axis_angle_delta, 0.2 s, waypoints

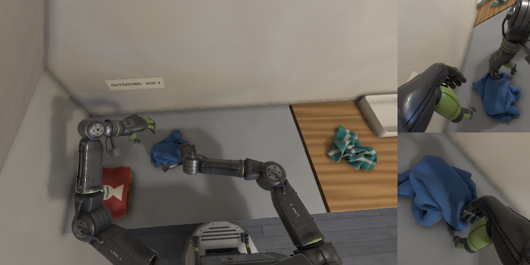R 512 192 23, 0 0 -100, 98 19 0, 43, tips 15 18 124, 21 76 125, 4 76 125, -12 76 121, -28 77 109. L 546 342 217, 8 -13 -99, -52 84 -15, 58, tips 15 -10 124, 21 -83 125, 4 -83 126, -13 -83 121, -28 -86 109. Base. Camera 181 147 920, 46 -3 -89, -6 -100 0

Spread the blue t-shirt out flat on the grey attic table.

right position: 0.1 0.0 -0.1; rotation: -0.36 0.93 0.11 0.1; gripper: 3.5; thumb: 0.0 0.4 0.0; index: 0.0 -0.5 0.0; middle: 0.0 -0.5 0.0; ring: 0.0 -0.4 0.0; little: 0.0 -0.5 0.0
left position: 0.0 0.0 0.0; thumb: 0.0 0.1 0.0; index: 0.0 0.0 0.0; middle: 0.0 0.0 -0.1; ring: 0.0 0.0 0.0; little: 0.0 0.0 0.0
base: 0.0 0.0 0.0
